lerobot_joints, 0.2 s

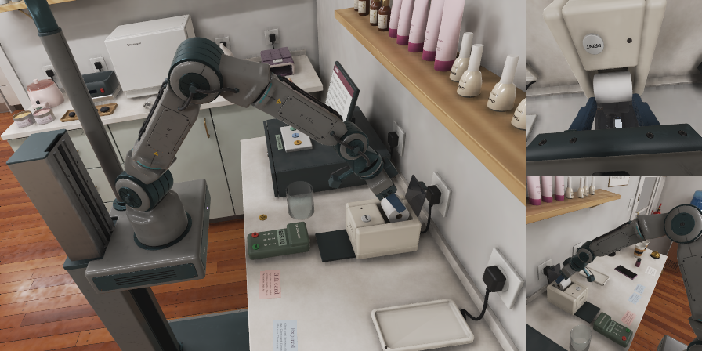R joints 27 33 23 102 -23 16 9, 680 -90 143, 53 0 -85, 0 100 0, 56. Torso joints 591. Camera 382 -776 767, -2 81 -58, 99 -7 -13
{"j1.pos": 27.4, "j2.pos": 33.4, "j3.pos": 23.0, "j4.pos": 101.9, "j5.pos": -22.6, "j6.pos": 16.5, "j7.pos": 8.6, "grip.pos": 51, "t1.pos": 590.9}

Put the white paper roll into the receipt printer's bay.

{"j1.pos": 26.0, "j2.pos": 34.9, "j3.pos": 21.0, "j4.pos": 102.5, "j5.pos": -23.4, "j6.pos": 14.0, "j7.pos": 9.4, "grip.pos": 44, "t1.pos": 590.9}
